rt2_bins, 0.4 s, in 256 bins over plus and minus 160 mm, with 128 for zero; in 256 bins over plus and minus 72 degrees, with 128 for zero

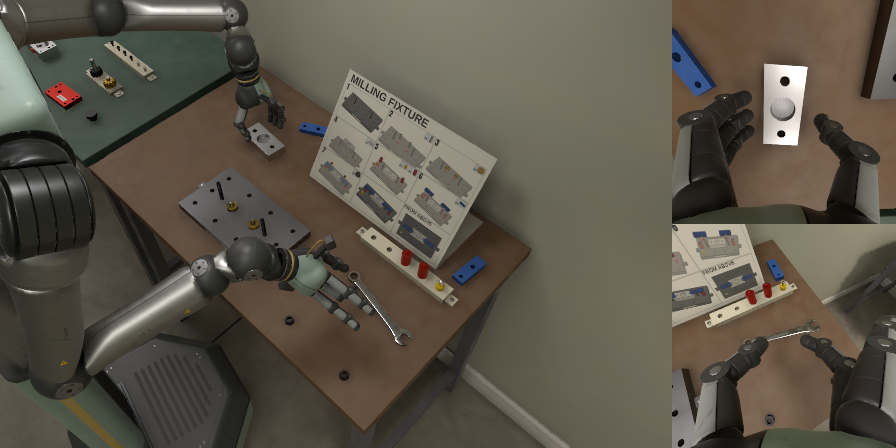R 482 -338 171, 73 -22 -65, -23 -97 7, 37, tips 0 -28 145, 23 99 132, 0 27 147, -23 99 132. L 589 225 64, 2 -18 -98, -99 -12 0, 71, tips 0 45 145, 23 -44 147, 0 -44 147, -23 -44 147. Base. Camera 138 -819 1158, 33 49 -81, 83 -55 0

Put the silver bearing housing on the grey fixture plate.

0 128 128 128 128 128 128 180 128 128 128 128 128 128 128 128 128 128 128 128 130 128 109 128 128 128 110 128 128 128 128 128 128 128 128 128 128 128 128 128 128 128
